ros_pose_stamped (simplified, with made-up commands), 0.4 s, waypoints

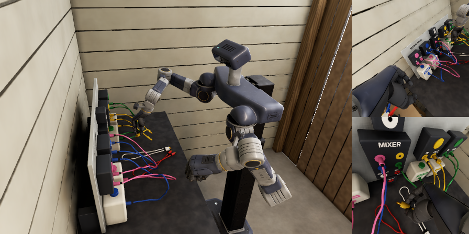R 496 -151 217, 1 35 -94, 62 -74 -27, 8, tips 14 34 124, 24 58 126, 7 56 125, -10 43 56, -22 42 51. L 367 439 407, 12 -25 -96, -88 43 -22, 12, tips 15 -28 124, 16 -66 125, 6 -44 75, -10 -40 66, -21 -39 59. Base. Camera 602 1031 1014, -23 -83 -51, -97 25 2
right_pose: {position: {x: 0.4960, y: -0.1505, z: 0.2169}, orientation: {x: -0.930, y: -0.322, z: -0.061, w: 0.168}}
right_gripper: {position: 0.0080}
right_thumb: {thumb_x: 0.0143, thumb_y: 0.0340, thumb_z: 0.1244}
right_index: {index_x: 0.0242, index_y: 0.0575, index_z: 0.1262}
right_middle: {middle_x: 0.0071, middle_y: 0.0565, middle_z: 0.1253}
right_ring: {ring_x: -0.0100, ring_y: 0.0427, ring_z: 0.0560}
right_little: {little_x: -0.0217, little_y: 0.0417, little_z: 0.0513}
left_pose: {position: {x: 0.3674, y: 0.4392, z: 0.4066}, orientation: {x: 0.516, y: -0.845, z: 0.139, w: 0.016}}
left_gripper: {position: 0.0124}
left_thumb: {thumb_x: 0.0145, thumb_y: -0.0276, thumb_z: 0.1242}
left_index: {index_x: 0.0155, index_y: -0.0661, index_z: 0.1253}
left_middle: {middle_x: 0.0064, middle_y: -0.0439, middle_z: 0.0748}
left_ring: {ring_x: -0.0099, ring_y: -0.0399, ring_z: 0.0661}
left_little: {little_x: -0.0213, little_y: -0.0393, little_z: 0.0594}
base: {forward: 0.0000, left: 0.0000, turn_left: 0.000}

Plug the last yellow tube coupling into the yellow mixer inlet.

right_pose: {position: {x: 0.5266, y: -0.1625, z: 0.2358}, orientation: {x: -0.968, y: -0.108, z: -0.101, w: 0.201}}
right_gripper: {position: 0.0000}
right_thumb: {thumb_x: 0.0171, thumb_y: 0.0565, thumb_z: 0.1159}
right_index: {index_x: 0.0216, index_y: 0.0445, index_z: 0.1214}
right_middle: {middle_x: 0.0056, middle_y: 0.0468, middle_z: 0.1202}
right_ring: {ring_x: -0.0101, ring_y: 0.0430, ring_z: 0.0558}
right_little: {little_x: -0.0211, little_y: 0.0408, little_z: 0.0521}
left_pose: {position: {x: 0.3674, y: 0.4392, z: 0.4064}, orientation: {x: 0.515, y: -0.846, z: 0.138, w: 0.016}}
left_gripper: {position: 0.0123}
left_thumb: {thumb_x: 0.0147, thumb_y: -0.0280, thumb_z: 0.1242}
left_index: {index_x: 0.0154, index_y: -0.0661, index_z: 0.1253}
left_middle: {middle_x: 0.0063, middle_y: -0.0439, middle_z: 0.0747}
left_ring: {ring_x: -0.0100, ring_y: -0.0399, ring_z: 0.0655}
left_little: {little_x: -0.0207, little_y: -0.0393, little_z: 0.0586}
